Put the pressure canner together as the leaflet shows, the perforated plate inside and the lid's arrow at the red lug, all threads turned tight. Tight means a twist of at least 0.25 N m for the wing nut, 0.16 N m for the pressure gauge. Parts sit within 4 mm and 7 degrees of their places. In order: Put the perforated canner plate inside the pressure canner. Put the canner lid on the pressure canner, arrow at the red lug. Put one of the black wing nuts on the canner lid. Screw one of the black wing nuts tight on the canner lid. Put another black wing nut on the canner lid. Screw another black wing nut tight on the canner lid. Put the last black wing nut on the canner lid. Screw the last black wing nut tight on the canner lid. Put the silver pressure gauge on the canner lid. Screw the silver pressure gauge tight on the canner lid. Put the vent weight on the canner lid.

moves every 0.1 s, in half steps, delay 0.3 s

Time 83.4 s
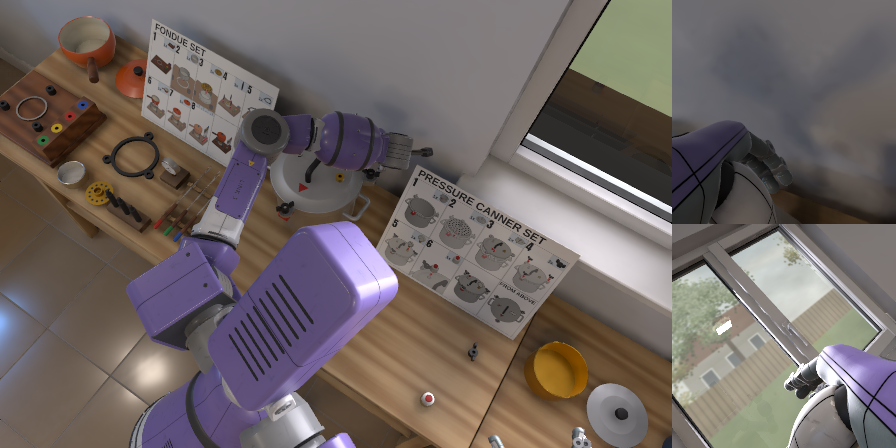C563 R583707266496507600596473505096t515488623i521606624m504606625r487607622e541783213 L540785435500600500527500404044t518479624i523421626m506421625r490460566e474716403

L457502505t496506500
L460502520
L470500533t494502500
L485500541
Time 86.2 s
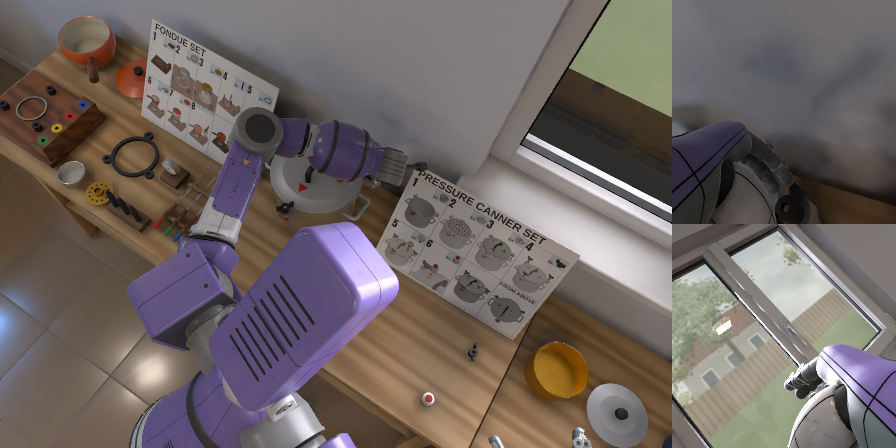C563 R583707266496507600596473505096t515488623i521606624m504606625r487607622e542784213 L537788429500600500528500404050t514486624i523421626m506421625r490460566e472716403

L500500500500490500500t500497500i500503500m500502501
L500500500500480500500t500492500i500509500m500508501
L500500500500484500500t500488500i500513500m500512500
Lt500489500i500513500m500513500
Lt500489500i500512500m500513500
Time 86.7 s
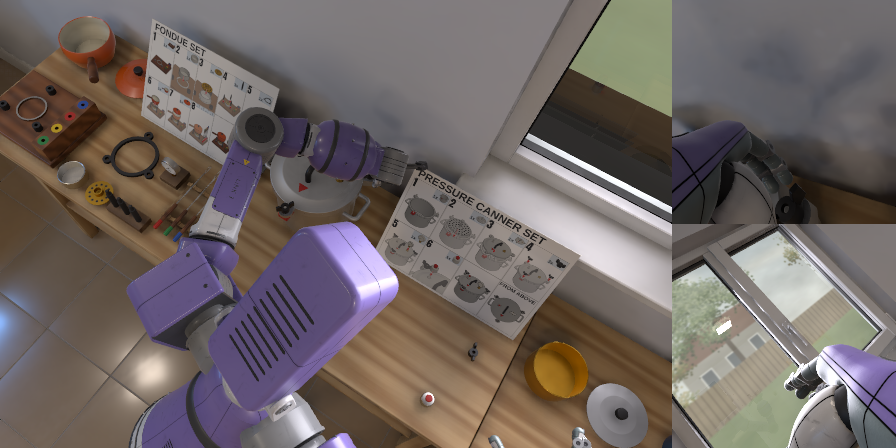C563 R583707266496507600596473505096t515488623i521606624m504606625r487607622e542784213 L537788429500600500532500405047t515485624i523423626m506422626r490460566e473717403

Lt500490500i500507500m500506500
Lt500496500i500505500m500505500
Lt501496498i500505498m500504498
Lt502484494i498511496m500510495r500500498
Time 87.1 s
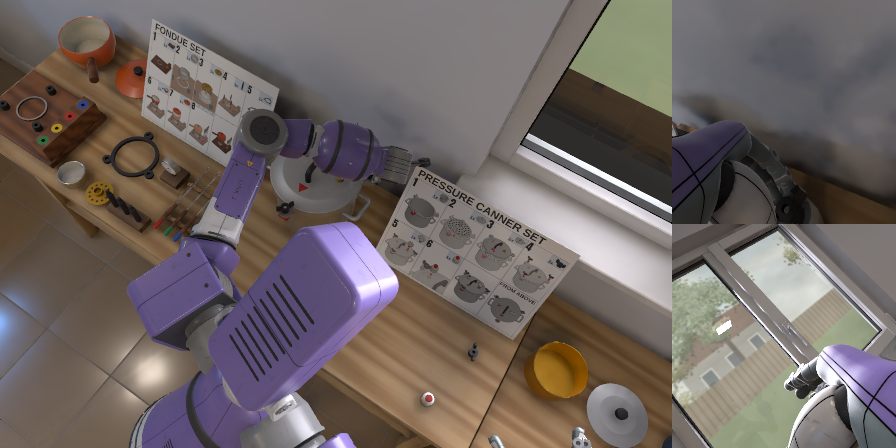C563 R583707266496507600596473505096t515488623i521606624m504606625r487607622e542784213 L537787429500600500537500407018t515471625i524438626m506438626r490460566e474717403

Lt503474489i497515494m499515493r500500497
Lt503474490r500500497
L502500499500506500500t503473489i497515494r500500497
L500500500500534500500m500514493r500500497e474490506
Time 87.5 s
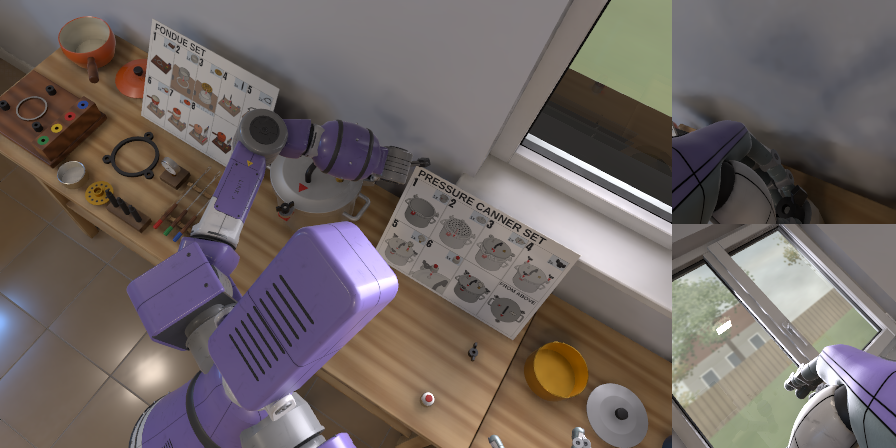C563 R583707266496507600596473505096t515488623i521606624m504606625r487607622e542784213 L537788429500600500537500407013t515468624i524441625m506440625r490459564e474717403

L500500500500564500500t504475490r500500497
L500500500500582500500t503476491i498514495m500512494r500500497
L500500500500584500500t502477491m500511495r500499497
L500500500500584500500t501478492i498513495r500499497e424502509
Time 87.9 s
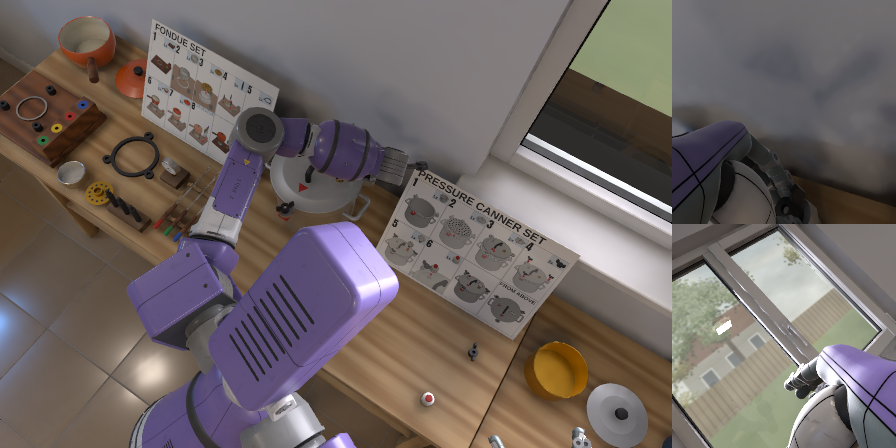C563 R583707266496507600596473505096t515488623i521606624m504606625r487607622e542783213 L537788429500600500507500400013t516468624i523440626m505440625r490459560e469715404

L500500500499582498500t500479492m501510495
L498500501499582498500t500480493i498512496m500509496r500499498
L498500501499580498500m500509496e448504499
L498500501500578500500r500499499
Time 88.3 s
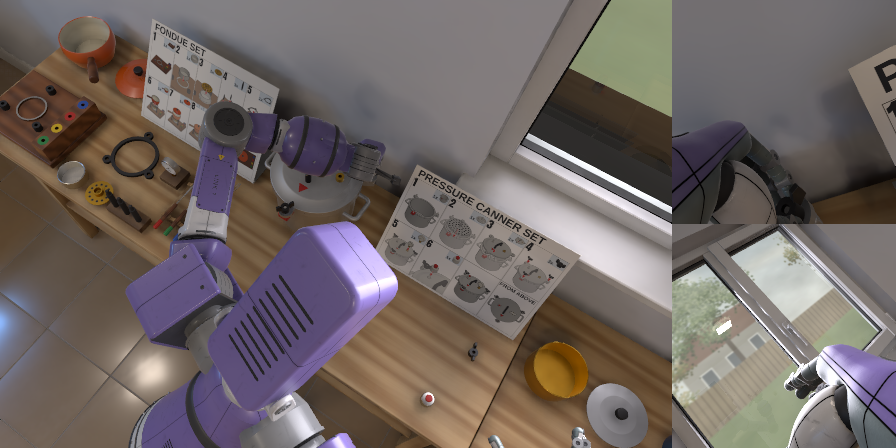C563 R583707266496507600596473506096t515488623i521606624m504606625r487607622e542784213 L537788429500600500456500410013t516468624i523440626m506440625r490458557e454716406

L500500503500576500500t498481493
L500500503500572500500t496481493i498513495m500508497
L501500504500570500500
L501500504500570500500
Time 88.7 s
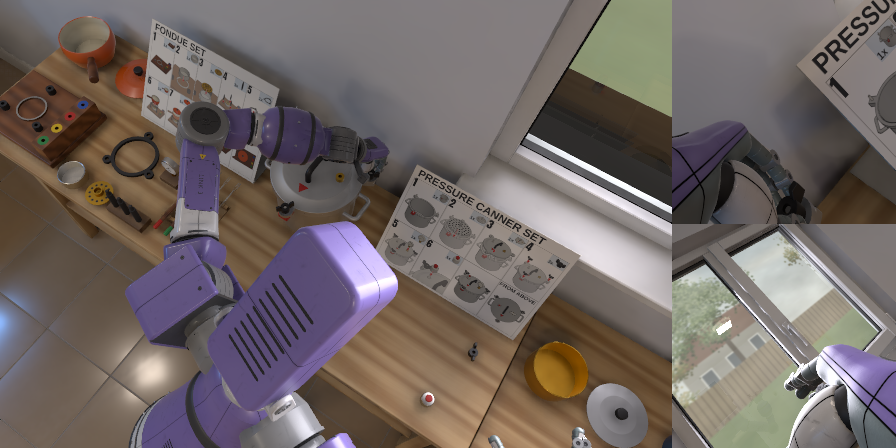C563 R583707266496507600596473505096t515488623i521606624m504606625r487607622e542783213 L537788430500600500412500452013t519468624i524439626m506442625r490457556e445717406

L501500504502568499500t491481493i498514495m500505497
L503500503502566499500
L503500503500564500500t488480493m501502499
L504500502498562501500
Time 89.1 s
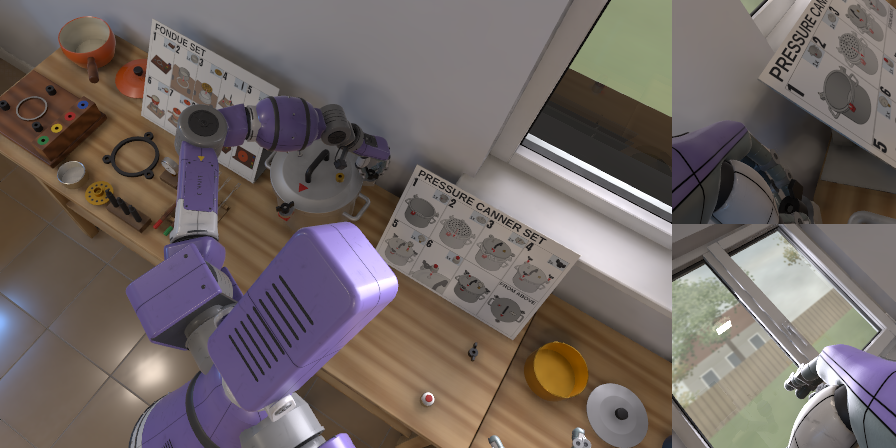C563 R583707266496507600596473505096t515488623i521606624m504606625r487607622e542783213 L537788430500600500400500492012t523469624i523438626m506444624r490457556e446720406

L504500499500560500500t490478492i498517494
L504500499500556500500t489479492
L504500499501552502500t489480492i499515495m500499500
L504500499501548502500
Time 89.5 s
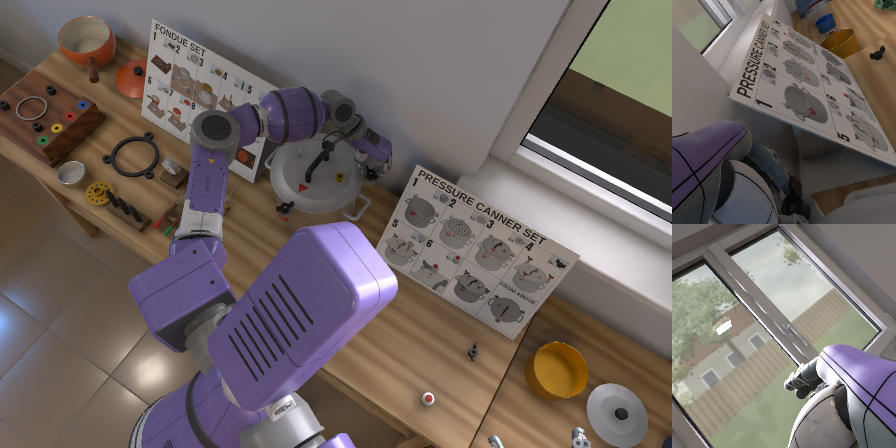C563 R583707266496507600596473505096t515488623i521606624m504606625r487607622e542783213 L537788431501600500406501534013t520469624i523437626m506445624r490457556e453725406

L503500497501544502500
L502500499498530501500
L502500499500516503500t487479492i499515495m499506497
Lt486477492i499517495m499507497
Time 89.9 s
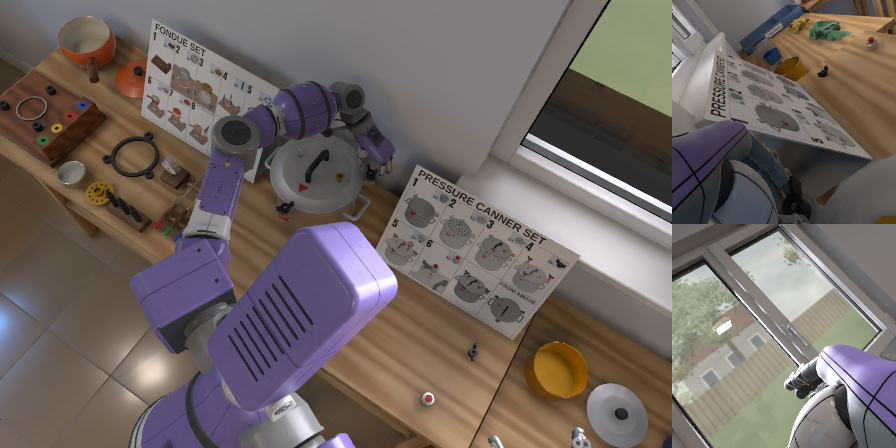C563 R583707266496507600596473505096t515488623i521606624m504606625r487607622e542783213 L538788431501600500421501562014t521469624i523437626m506445624r490457556e463728406

L500500497
hold
Lt487479492i498516495m500499501
L500502497500504500500t493484495i499512496
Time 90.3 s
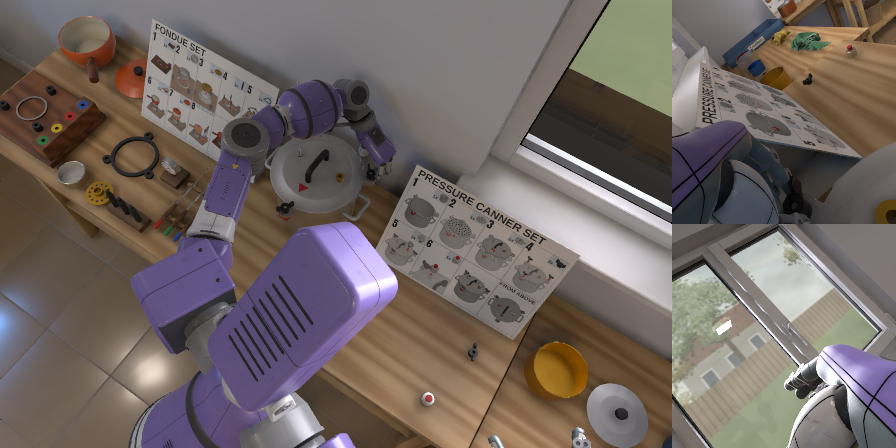C563 R583706266496507600596473505096t515488623i521606624m504606625r487607622e542783213 L538787431500600500424500566011t522469625i524437627m506450621r490457556e465728405

L500500497500498500500t496494498i500505499
L500500497500490500500t500501500i500499500m500500499
L499498498500492500500i500498500m500499499
Lt499501500i500497500m500498500
Lt499502500i500497500m500497500
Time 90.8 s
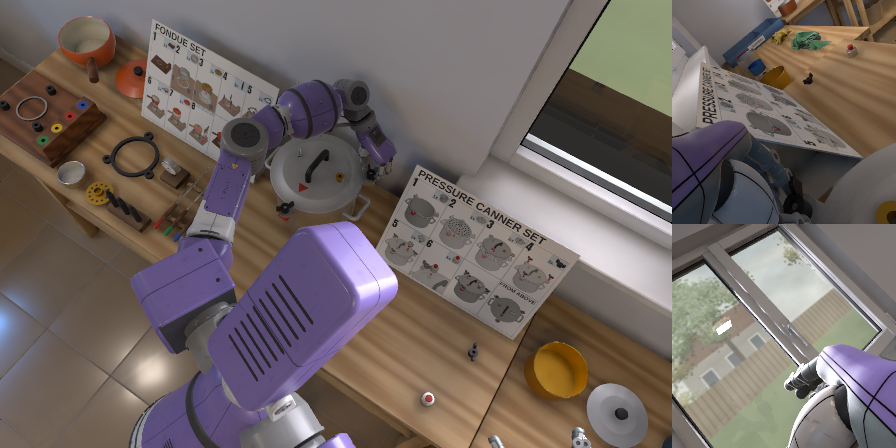C563 R583707266496507600596473505096t515488623i521606624m504606625r487607622e542783213 L538787430500600500422500563013t523471625i524437627m505450622r490457556e464728405

L500500497t498504500i500494500m500493501r500500501
Lt495510500i500489499m500484503r500501505
Lt495509499m501483503r500503506
Lt496504500i500496499m501487503r500502507
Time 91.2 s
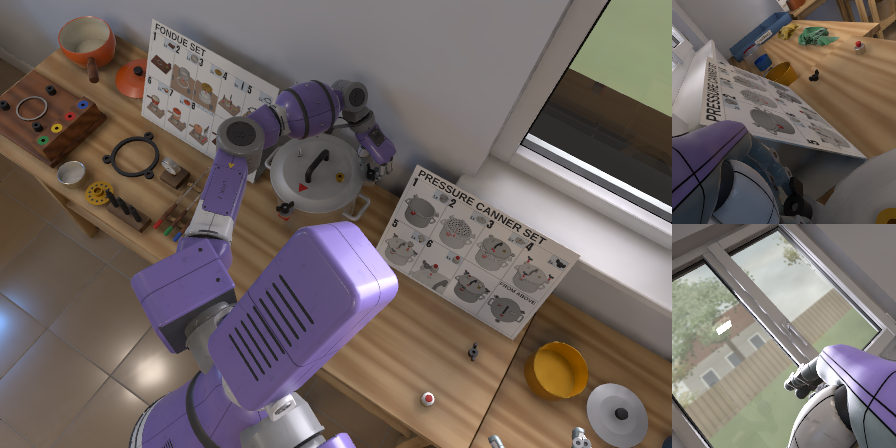C563 R583707266496507600596473505096t515488623i521606624m504606625r487607622e542783213 L538787430500600500421500562019t522474625i524433627m506446621r490457556e463728406

Lt497500499i500501499r500501505
L498492501t498498500i500502500m500497501r500500504
L500476503
L497454497e491474502
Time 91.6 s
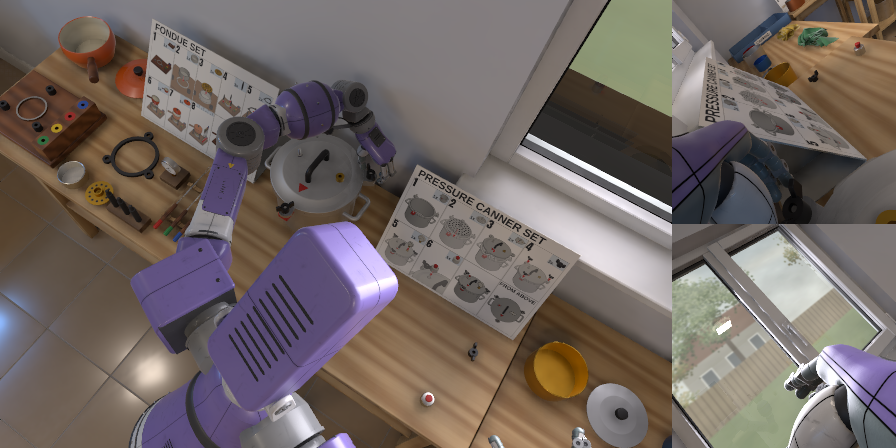C563 R583707266496507600596473505096t515488623i521606624m504606625r487607622e542783213 L538787430500600500421500562039t517481625i524425626m506429625r490460563e463728406

L490438485e475464505
L484428462500498500500
L477430428502498496500
L482434400507498486500
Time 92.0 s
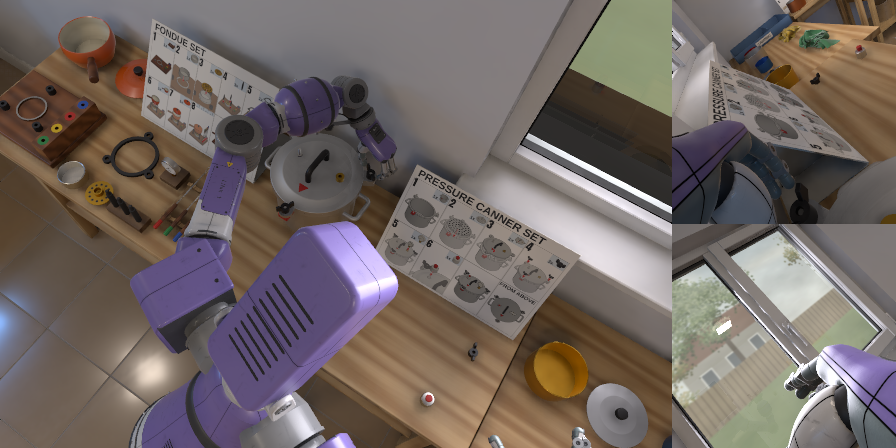C563 R583707266496507600596473505096t515488623i521606624m504606625r487607622e542783213 L537779429501600500421500562038t515480624i524426626m506427625r490460566e460723406

L495446382512496474500
L512460373515496459500
L523474371516496445500
L529484375511498439500
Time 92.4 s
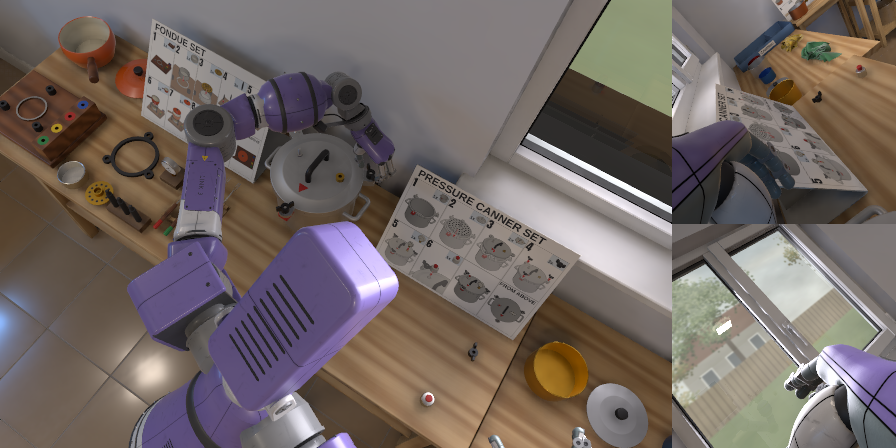C563 R583706266496507600596473506096t515488623i521606624m504606625r487607622e542784213 L534767414507600504420503560038t515480624i524427626m506427625r490460566e442719406

L535492383504500439500e461514491
L538500396498502447500e493508498
L540504410492502462500
L539508418486504477500
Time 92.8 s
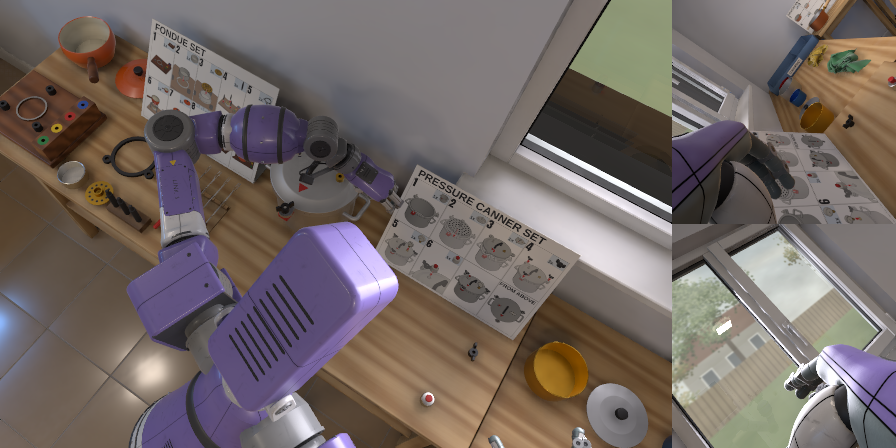C563 R583706266496507600596473506096t515488623i521606624m504606625r487607622e542784213 L541761386547587515425529559038t515479624i524427626m506427625r490460566e429722403

L541510421484504487500
L549516415481504493500
L558524407479504497500
L567530405478502502500
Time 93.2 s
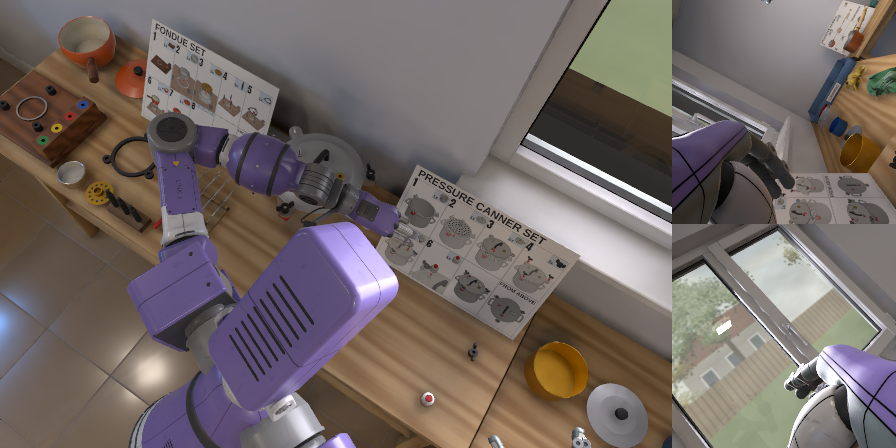C563 R583707266496507600596473505096t515488623i521606624m504606625r487607622e542784213 L550762368563577508434548558038t515479624i524427626m506427625r490460566e436725405

L576538403479502512500
L581546407482500523500
L585554411488498536500
L584564420496498542500
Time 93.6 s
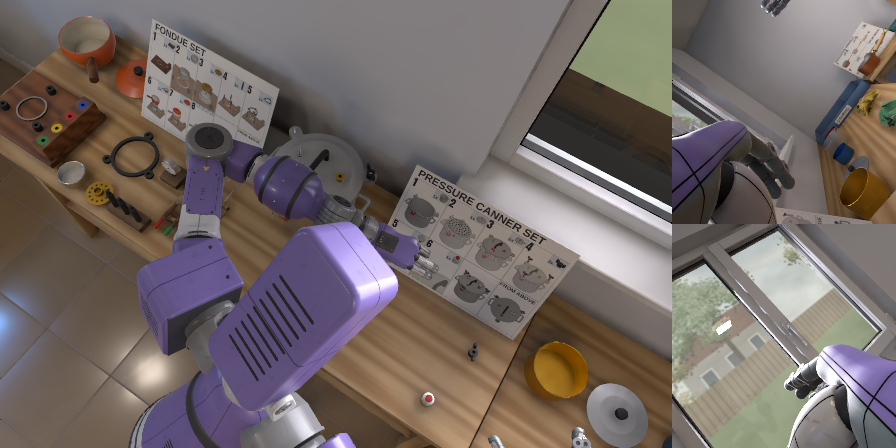C563 R583707266496507600596473505096t515488623i521606624m504606625r487607622e542784213 L563768349561579495433554551038t515479624i524427626m506427625r490460566e456739405

L583574428500498544500e644486445
L582588439503498541500
L577596455506496539500
L573608468509498536500
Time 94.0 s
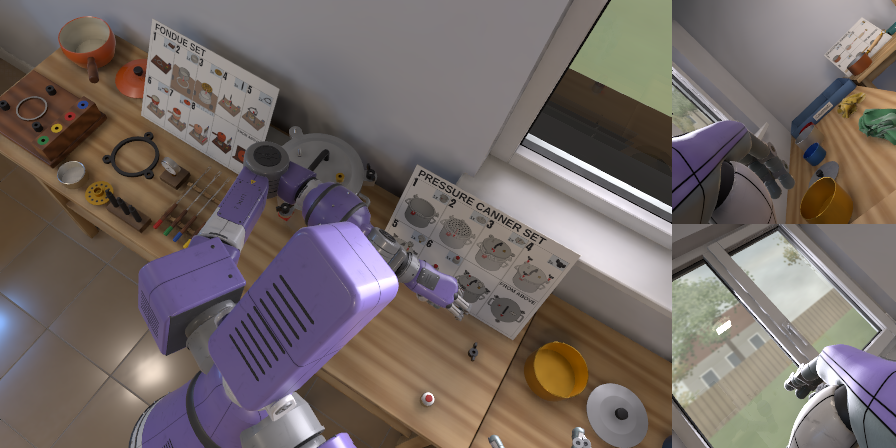C563 R583706266496507600596473505096t515488623i521606624m504606625r487607622e542783212 L578779333540591491422539548038t515479624i524427626m506427625r490460566e487741396

L568610485510498531500
L560610500508498525500
L547606510507498518500
L537588516506498513500
